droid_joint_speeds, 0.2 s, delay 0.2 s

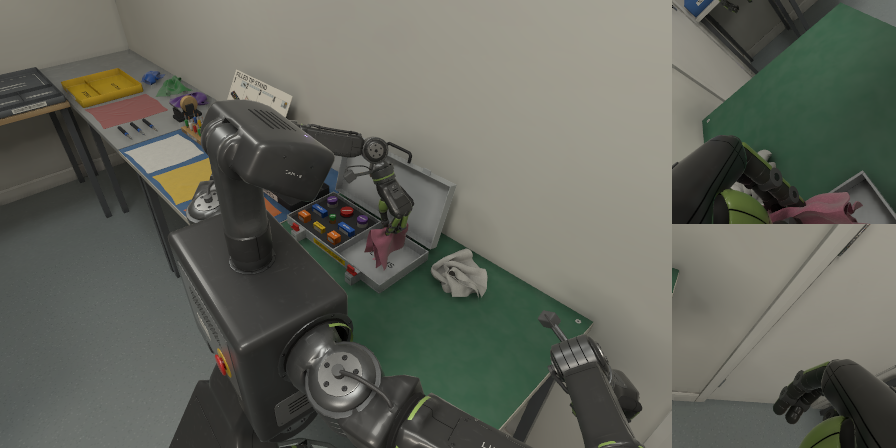R joints 107 72 -122 114 -130 61 -100, 479 -377 152, -1 0 -100, 92 -40 0, 40, tips 15 19 124, 23 75 125, 7 75 125, -10 40 66, -21 39 59. L joints 98 52 -107 88 120 -60 -57, 495 225 173, -1 12 -99, -12 99 12, 0, tips 15 -36 124, 25 -49 125, 6 -51 126, -10 -43 56, -22 -42 51. Torso joints 455. Base. Camera -142 -480 937, 43 66 -62, 83 -56 -2

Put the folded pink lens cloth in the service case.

[0.00, 0.00, 0.00, 0.00, 0.00, 0.00, 0.00, 0.57, 0.000, 0.000, 0.000, 0.000, 0.000, 0.000, 0.000, 0.000, 0.000, 0.000, 0.000, 0.000, 0.000, 0.000, 0.000, -0.11, 0.04, 0.11, -0.51, 0.07, -0.29, -0.39, 1.00, 0.000, 0.000, 0.000, 0.000, 0.000, 0.000, 0.000, 0.000, 0.000, 0.000, 0.000, 0.000, 0.000, 0.000, 0.000, 0.000, 0.000, 0.000, 0.00]
